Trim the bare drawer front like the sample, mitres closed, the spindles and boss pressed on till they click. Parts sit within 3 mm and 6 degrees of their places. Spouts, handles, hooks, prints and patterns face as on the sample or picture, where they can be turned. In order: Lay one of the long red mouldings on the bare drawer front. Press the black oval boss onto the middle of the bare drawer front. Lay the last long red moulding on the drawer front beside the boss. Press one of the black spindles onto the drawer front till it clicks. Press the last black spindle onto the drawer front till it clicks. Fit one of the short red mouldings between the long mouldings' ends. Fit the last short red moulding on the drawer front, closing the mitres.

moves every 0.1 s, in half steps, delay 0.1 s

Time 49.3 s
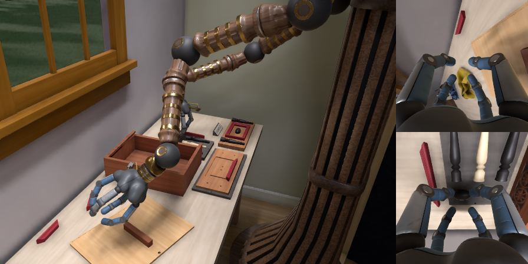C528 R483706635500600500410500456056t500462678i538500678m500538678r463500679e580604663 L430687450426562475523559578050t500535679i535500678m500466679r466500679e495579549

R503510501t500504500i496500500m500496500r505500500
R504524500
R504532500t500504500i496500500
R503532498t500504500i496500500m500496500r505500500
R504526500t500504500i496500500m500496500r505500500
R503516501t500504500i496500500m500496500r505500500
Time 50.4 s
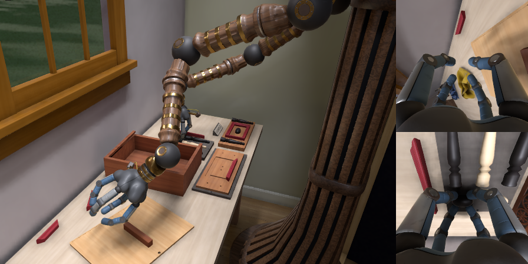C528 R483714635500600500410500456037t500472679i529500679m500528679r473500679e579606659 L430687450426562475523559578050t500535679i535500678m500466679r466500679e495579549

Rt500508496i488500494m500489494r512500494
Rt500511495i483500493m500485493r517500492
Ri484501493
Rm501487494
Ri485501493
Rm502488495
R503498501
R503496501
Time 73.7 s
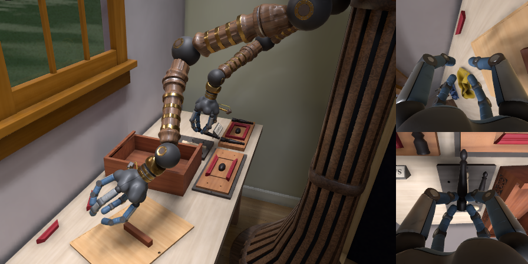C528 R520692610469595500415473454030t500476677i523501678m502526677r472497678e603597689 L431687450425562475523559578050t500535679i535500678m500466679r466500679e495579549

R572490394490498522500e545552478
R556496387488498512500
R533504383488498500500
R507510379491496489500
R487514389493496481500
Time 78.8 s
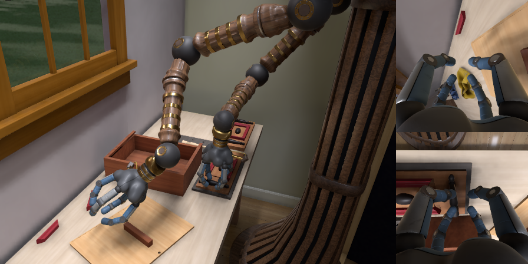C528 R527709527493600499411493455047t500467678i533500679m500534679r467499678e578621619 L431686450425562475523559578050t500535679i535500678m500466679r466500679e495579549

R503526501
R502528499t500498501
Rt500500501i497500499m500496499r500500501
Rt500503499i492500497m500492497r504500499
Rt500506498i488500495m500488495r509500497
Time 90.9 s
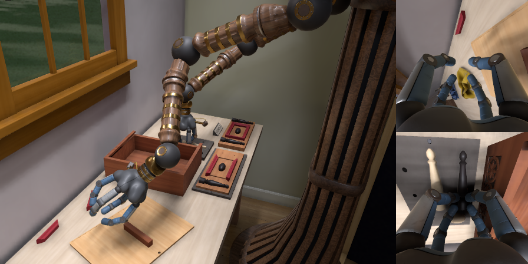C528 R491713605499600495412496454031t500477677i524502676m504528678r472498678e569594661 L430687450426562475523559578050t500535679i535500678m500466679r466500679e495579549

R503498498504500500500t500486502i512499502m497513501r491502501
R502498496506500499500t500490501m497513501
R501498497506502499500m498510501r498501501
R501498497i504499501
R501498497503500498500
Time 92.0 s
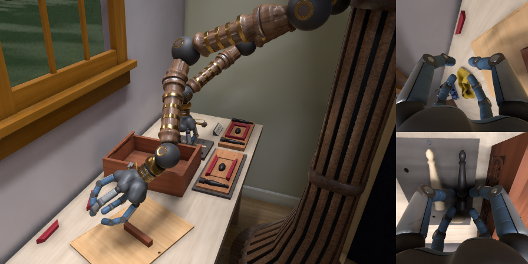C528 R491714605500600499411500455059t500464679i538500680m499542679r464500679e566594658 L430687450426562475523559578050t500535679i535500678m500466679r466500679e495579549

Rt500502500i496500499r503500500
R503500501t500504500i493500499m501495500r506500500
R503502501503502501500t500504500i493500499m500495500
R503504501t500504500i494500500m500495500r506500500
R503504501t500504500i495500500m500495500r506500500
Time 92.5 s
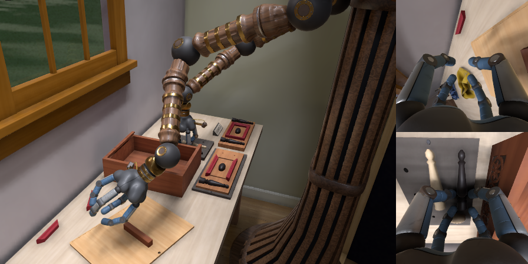C528 R491714604500600501411500455049t500468679i531500679m500536679r469500679e566594658 L430687450426562475523559578050t500535679i535500678m500466679r466500679e495579549

Rt500504500i495500500m500495500r506500500
R503504501t500504500i494500500m500495500r501501499
Rt500504500i494500499m499500499r500501499
Rt500504500i500500499
Rt500505500
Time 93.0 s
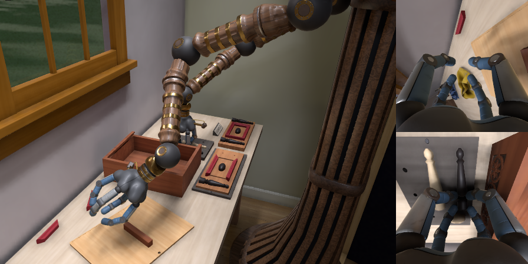C528 R491714604500600500411500455040t500474679i526500679m500533679r472499679e566594657 L430687450425562475523559578050t500535679i535500678m500466679r466500679e495579549

Rt500505500
Rt500501499i498499499m500498499r502500499
Rt500503497i492499497m500493497r507500497
Rt500506496i488499495m500488495r511500495
Rt500507497i488499495m500488496r511501495
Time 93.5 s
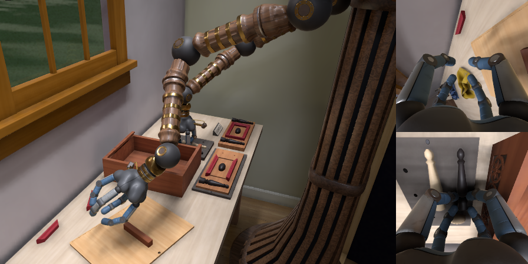C528 R491715604500600501411500455037t500477678i525501678m500533678r475498677e566594657 L430687450426562475523559578050t500535679i535500678m500466679r466500679e495579549

Rt500507497
Rr508504497
Rr507504497
R504498502500504500500m499490496
R504496502500508500500
R504488502t500505498i491498496m496493497r506504497
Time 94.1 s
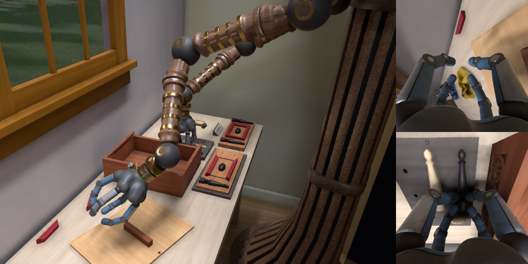C528 R491714605500600501409500458033t500478678i524502678m503531677r476498677e566594657 L430687450426562475523559578050t500535679i535500678m500466679r466500679e495579549

R503480501t500503498i493497497m496496498r504505498
R503474501
R503474501i493496497e494486506
R503484501t500503499m496495498e492488502
R503494501
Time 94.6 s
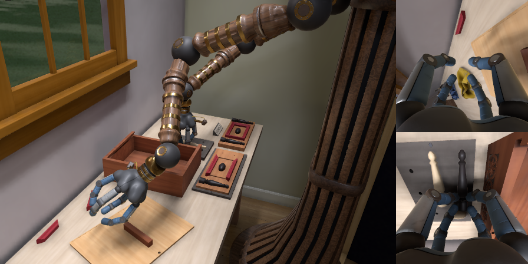C528 R491709605500600501409500458034t500478677i524502678m502531677r475498678e566591660 L430687450425562475523559578050t500535679i535500678m500466679r466500679e495579549

hold
Ri492495497m495494498r506506498
Ri492495496
Rr506506497
R504494500t501504498i492494496r507506497
R509474499499500503500m495493497
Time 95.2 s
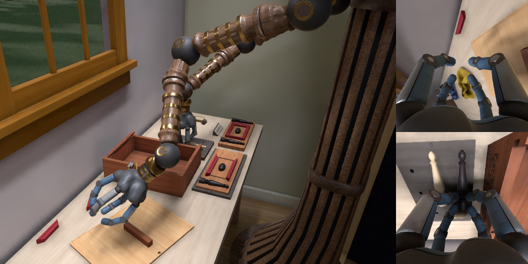C528 R491709605500600501409500458034t500478678i524502678m502531678r475498678e566591661 L430687450426562475523559578050t500535679i535500678m500466679r466500679e495579549

R519454500500500507500t501504498
R542448500499500514500t501504498i491494496
R565450496499500522500t501505498i491494495m494492497r508507496e552488572
R582456493500500523500i490494495r509507496e561494571
R599468490498498520500i490493495e567506562
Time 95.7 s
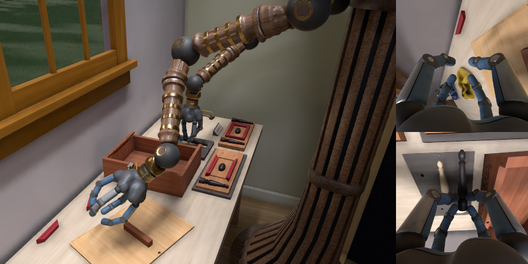C528 R501697604487599500410488458033t500478678i524502678m501531678r475498678e577588677 L430687450425562475523559578050t500535679i535500678m500466679r466500679e495579549

R612486489497498511500t501505497m494492496e566512549
R617504489499498494500e544510527
R612522489501500478500e520512507
R601542489501500471500e507518491
R583552490502498473500t501505498i490493495m493492497r509508496
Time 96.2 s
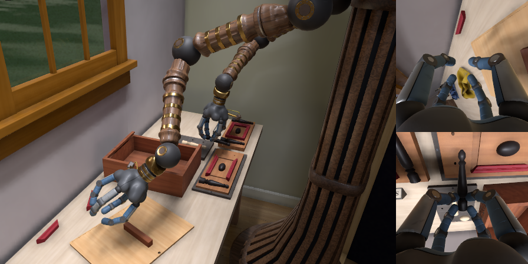C528 R530697601488599500410489458033t500478678i524501678m501531677r475498678e589592685 L431687450425562475522559578050t500535679i535500678m500466679r466500679e495579549

R551548495501500483500
R522536498500500493500
R509518499
hold
R501500502
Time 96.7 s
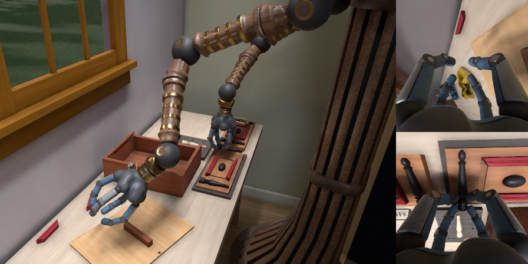C528 R540707600498600500410499457033t500478678i524501678m501531678r475498678e590595682 L430687450426562475523559578050t500535679i535500678m500466679r466500679e495579549

hold
hold
R503500501
R503508501501500502500
R503516501
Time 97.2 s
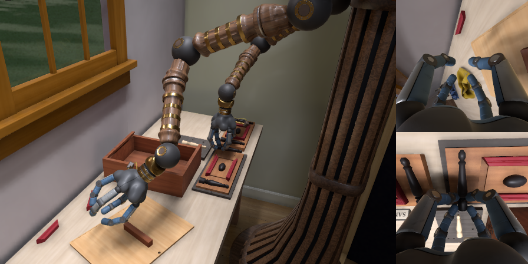C528 R539708600498600501410499457033t500478678i524501678m501531678r475498678e590596682 L430687450426562475523559578050t500535679i535500678m500466679r466500679e495579549

R503516501501498502500
R501512502
R501510502
R503508501
R503504501
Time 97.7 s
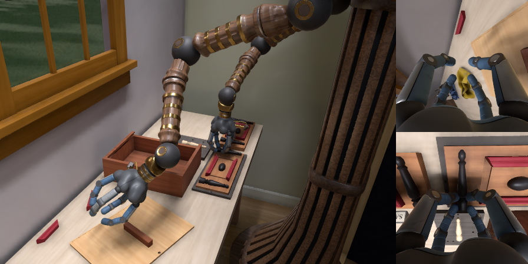C528 R539712600498600501410498456033t500478678i524501678m501531678r475498678e590598680 L430687450426562475523559578050t500535679i535500678m500466679r466500679e495579549

hold
R502500499
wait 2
R503498501
Rt501503499i495496498m496496499r505504498
R503500501t500499500i499500500m500499500r501500500
R503502501i501500500m500501500r499500500
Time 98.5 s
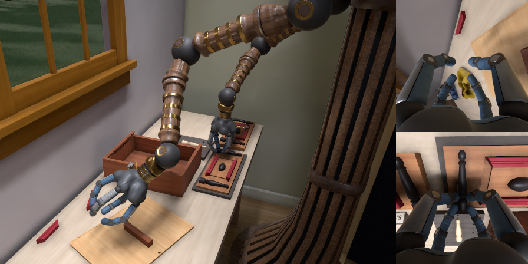C528 R539712600498600501410498456034t500478678i524502678m501531678r475498678e590598680 L430687450426562475523559578050t500535679i535500678m500466679r466500679e495579549

Rt500498500i502499500m500502500r498501500
R503502501t500498500m499503500r497501500
Rt500497500i503499500m499503500r497501500
R504490500t500490500i507499500m499506500r493501500
R508472502t500489500i509498500r495502500e494484510
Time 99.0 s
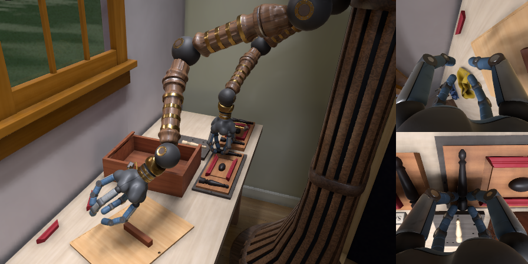C528 R539712600498600501410498456044t500472678i528502678m501535678r470498678e590598680 L430687450426562475523559578050t500535679i535500678m500466679r466500679e495579549

R524466505503500501500m499503501
R545476506504500502500t500498501i503499501m499500501
R555490507505500504500t500501501i500500501m499497501
R551496507m500496500
R538502505503498501500i499500500m500496500
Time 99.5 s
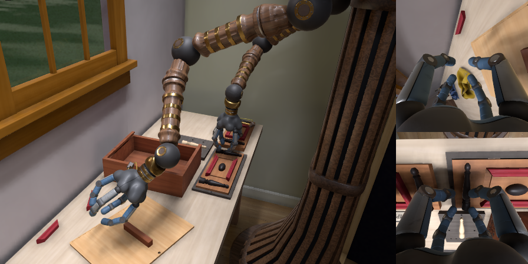C528 R548707602495600504410497456052t500465679i534500679m500537679r467500678e595596685 L430687450425562475523559578050t500535679i535500678m500466679r466500679e495579549

R521510504
R509514499502500499500
R502516499
R503518501
R504522502
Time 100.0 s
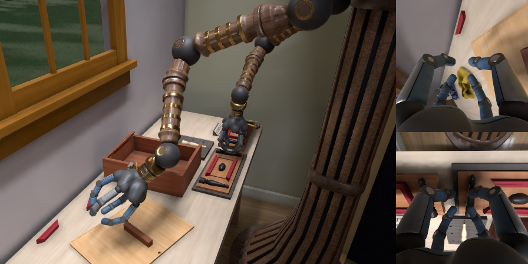C528 R552709602495600504410497456047t500466679i533499678m499532678r467500678e596597685 L430687450426562475523559578050t500535679i535500678m500466679r466500679e495579549

R505526504m501502502
R504528507
R504528507i503503502m504504503
Ri503504503m504505504
Ri504505504m505506505
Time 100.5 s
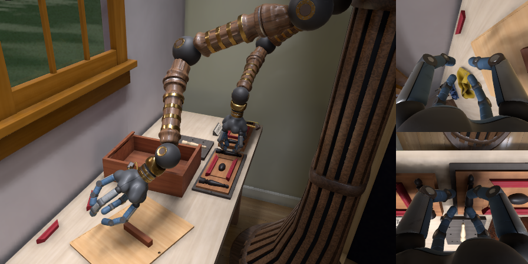C528 R552710601494600503411496456045t500466679i532497677m497531676r467500678e597597685 L431687450425562475522559578050t500535679i535500678m500466679r466500679e495579549

Ri504506504m506507505
Rm506507506
R505516509t500494500i512507504m507515506r493500501e487502489
R504498507i514507504m507516506e484494496
R502478508i514506503m506517505r495500500e486486504
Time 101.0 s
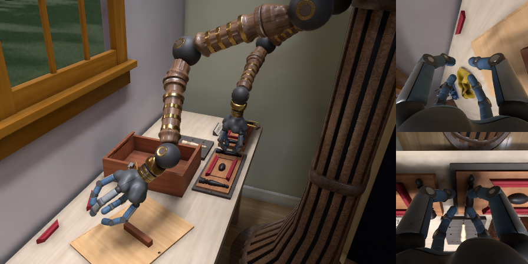C528 R552709602494600503410496456051t500463679i535501679m500534678r464500679e596596686 L431687450425562475523559578050t500535679i535500678m500466679r466500679e495579549

R499456514m503514503e492474514
R496444540503502501500i498497499m498499498e506458534
R490450578503504505500i495496498m496493497e527446554
R486464609503508510500i494496498m496492497e548444562
R483478620504512514500e565452559
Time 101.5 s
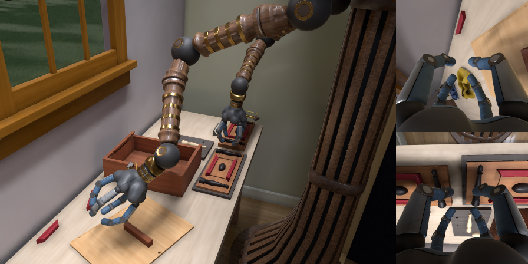C528 R550698615492600506410495458064t500460679i542501680m502543680r461500679e602585697 L430687450426562475523559578050t500535679i535500678m500466679r466500679e495579549

R484486621506514518500e573460552
R484486621507516519500e573466545
R483486620507516519500e571470537
R482488618510516520500e567474530
R480488619510516520500e563478523
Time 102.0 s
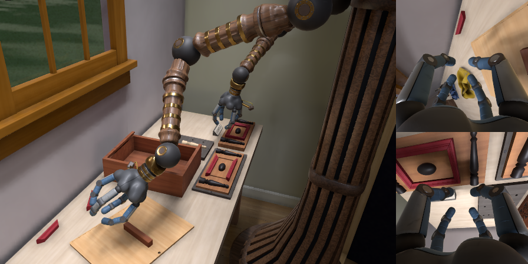C528 R543694652476596515406481471061t500460679i540500679m500540679r461500679e622576709 L431686450425562475523559578050t500535679i535500678m500466679r466500679e495579549

R482488618509516518500e561482520
R483488620511516519500e555488514
R482488618511516519500e550492510
R480486619513516518500e544496507
R480486619513516518500e539500503
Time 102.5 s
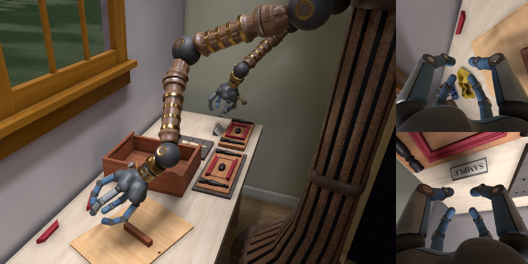C528 R538691682464590526407468482061t500460679i540500679m500540679r461500679e638572713 L431686450425562475523559578050t500535679i535500678m500466679r466500679e495579549

R481488613512514516500e531502500
R483488608512512512500e519500500
R486490590510508508500e510498501
R488492563506504506500e501494502
R494494534502502503500
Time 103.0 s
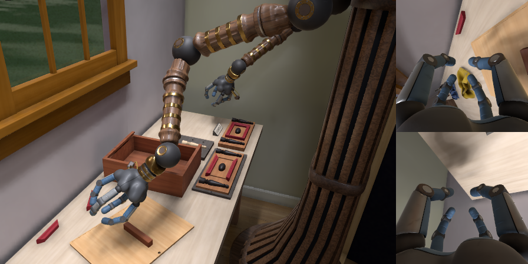C528 R533688711458582538409459489061t500460679i540500679m500540679r461500679e643570714 L431686451425562475523559578050t500535679i535500678m500466679r466500679e495579549

R499496510
hold
hold
hold
hold
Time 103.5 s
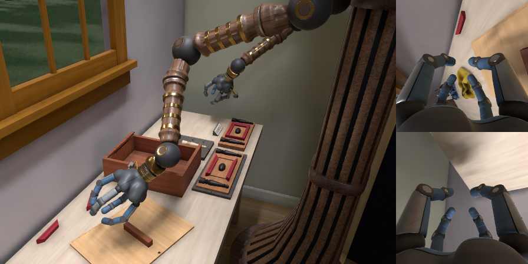C528 R532687714458582539410459489061t500460679i540500679m500540679r461500679e644570714 L431686450425562475523559578050t500535679i535500678m500466679r466500679e495579549

R500498496
hold
R500498496
hold
hold
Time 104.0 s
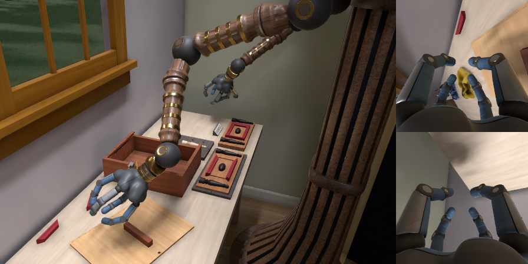C528 R532687714458582539410459489061t500460679i540500679m500540679r461500679e644570714 L431686451425562475523559578050t500535679i535500678m500466679r466500679e495579549

hold
B497504497
B493510491
B488518484
B484526478
B480533473
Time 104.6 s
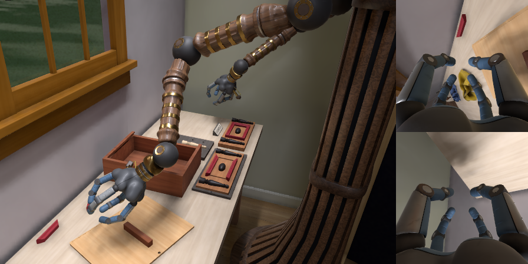C528 R540688710460582540409459493061t500460679i540500679m500540679r461500679e652570704 L427686452424562478526559576050t500535679i535500678m500466679r466500679e496579546

B476539468
B472544463
B470549459
B468552456
B466555453
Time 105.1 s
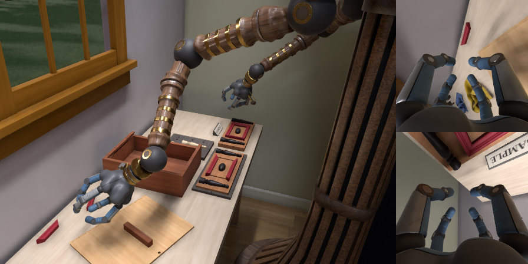C528 R568687690467582547409459508061t500460679i540500679m500540679r461500679e674570671 L414686453422562491538559571050t500535679i535500678m500466679r466500679e497579537

B465558451
B465560450
B465559450
B465558451
B466556453
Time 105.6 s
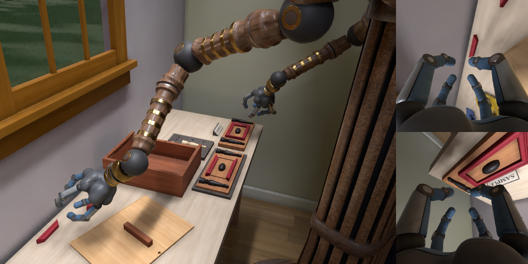C528 R593687665475582552412458523061t500460679i540500679m500540679r461500679e696570623 L401686458421562504550559564050t500535679i535500678m500466679r466500679e497579525

R502500499 B467554455
B470549458
B473545462
B476539466
B479533471
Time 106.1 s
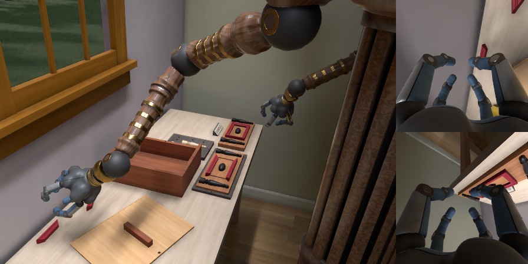C528 R611687639483582555417459536061t500460679i540500679m500540679r461500679e707570582 L390687464423562516559559555050t500535679i535500678m500466679r466500679e495579516

B483526477
B487519484
B492512490
hold
hold
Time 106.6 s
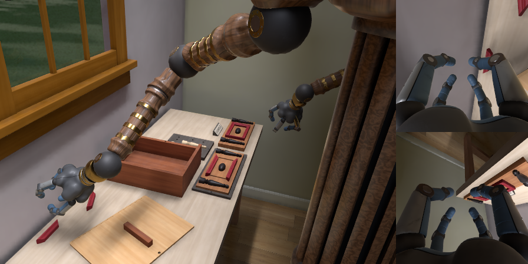C528 R617687628487582556419459541061t500460679i540500679m500540679r461500679e709570567 L386687466424562521562559552050t500535679i535500678m500466679r466500679e494579512

hold
hold
hold
hold
hold
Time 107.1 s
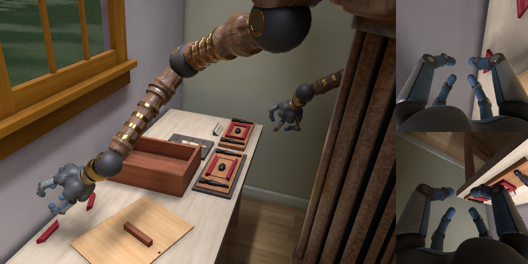C528 R617687629486582556419459541061t500460679i540500679m500540679r461500679e710570567 L387686467424562520562559552050t500535679i535500678m500466679r466500679e494579512

hold
hold
hold
L499514491493498481500
L498528485488498461500
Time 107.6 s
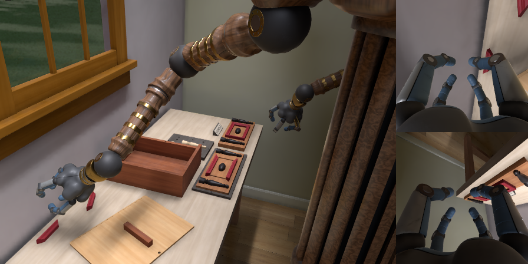C528 R617687629486582556419459541061t500460679i540500679m500540679r461500679e710570567 L387689466430569518567555551050t500535679i535500678m500466679r466500679e492577512

L493528484488498456500
L494522485487498459500e413420471
L495518487488498461500
L494516490491498461500
L495516491493498465500e436456455
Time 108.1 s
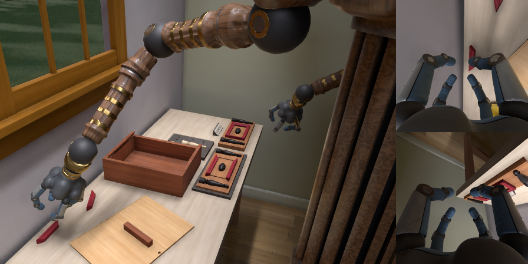C528 R617687629486582556419459541061t500460679i540500679m500540679r461500679e710570567 L386696463456590509581535547050t500535679i535500678m500466679r466500679e470558504

L495514491494498466500e452480459
L495516491494498466500e462498460
L491522489495498468500e472526461
L486540485495498468500e486570457
L487550482495500473500e499594456
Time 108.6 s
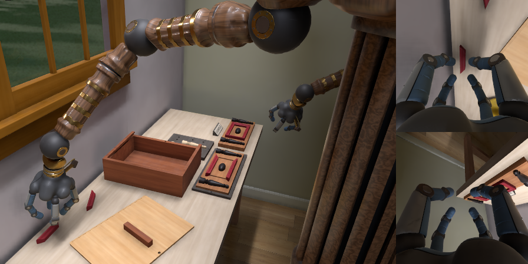C528 R617687629486582556419459541061t500460679i540500679m500540679r461500679e710570567 L384703460485599504587511548050t500535679i535500678m500466679r466500679e462562493

L489542490e505578465
L492528498501500497500
L496510500
L500500500
hold
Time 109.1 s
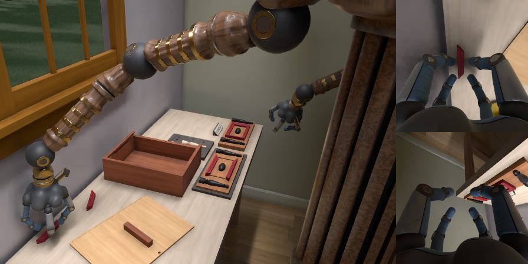C528 R617687629487582556419459541061t500460679i540500679m500540679r461500679e710570567 L382710459492600503588506548050t500535679i535500678m500466679r466500679e462573487

hold
hold
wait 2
L502498496
hold
hold
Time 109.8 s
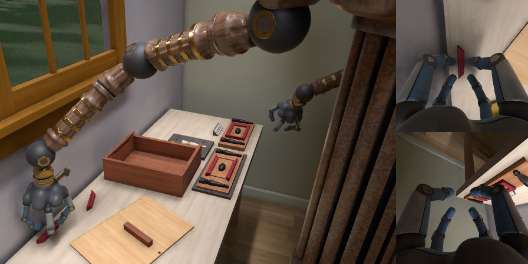C528 R617687629487582556419459541061t500460679i540500679m500540679r461500679e710570567 L382710459491600503588506548050t500535679i535500678m500466679r466500679e462573487

L501508497
L500520496
L500528496
L500528500
L502516499
